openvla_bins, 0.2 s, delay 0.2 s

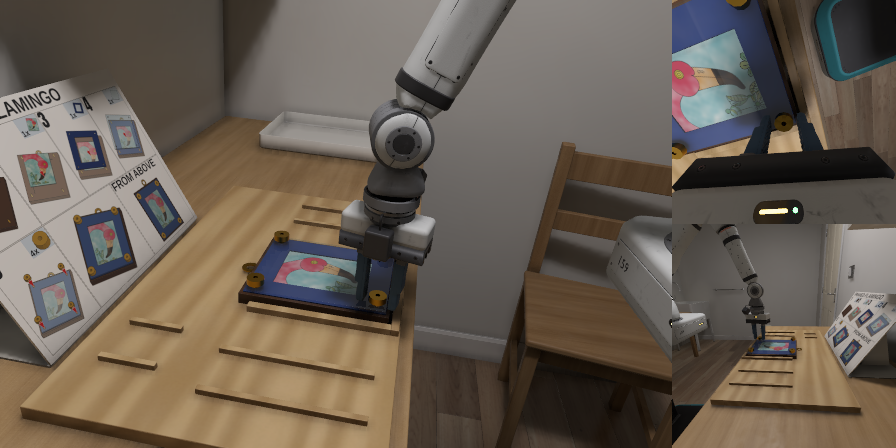R 57 95 699, -8 89 44, 92 24 -31, 34. Camera 444, 8 -90 -44

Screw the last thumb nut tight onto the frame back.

128 128 128 135 48 89 80
